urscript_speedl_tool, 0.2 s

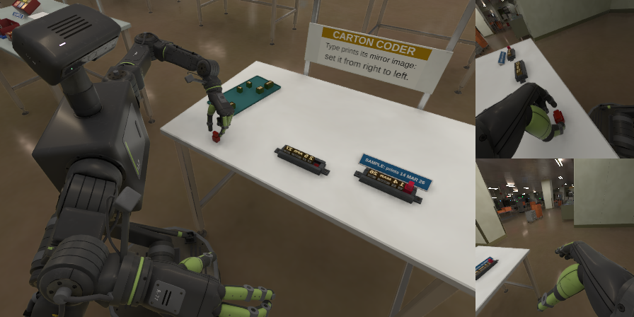R -15 440 185, 58 68 45, 74 -20 -64, 96, tips 15 -12 123, 21 106 124, 4 106 125, -13 107 122, -28 104 102. L -100 659 811, -25 93 -28, -75 0 66, 21, tips 15 -22 124, 15 -71 125, 6 -44 74, -10 -40 66, -21 -39 59. Base. Camera 705, -2 70 71, 100 3 0

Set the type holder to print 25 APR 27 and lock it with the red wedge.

speedl(in_tool([0.000, 0.000, 0.000, 0.00, 0.00, 0.00]), a=5) # right
rq_move(0) # right
set_thumb([0.000, 0.000, 0.000]) # right
set_index([0.000, 0.000, 0.000]) # right
set_middle([0.000, 0.000, 0.000]) # right
set_ring([0.000, 0.000, 0.000]) # right
set_little([0.000, 0.000, 0.000]) # right
speedl(in_tool([-0.015, 0.001, 0.029, 0.00, 0.00, 0.00]), a=5) # left
rq_move(200) # left
set_thumb([0.000, 0.000, 0.000]) # left
set_index([0.000, 0.000, 0.000]) # left
set_middle([0.000, 0.000, 0.000]) # left
set_ring([0.000, 0.000, 0.000]) # left
set_little([0.000, 0.000, 0.000]) # left
set_base([0.000, 0.000, 0.00])
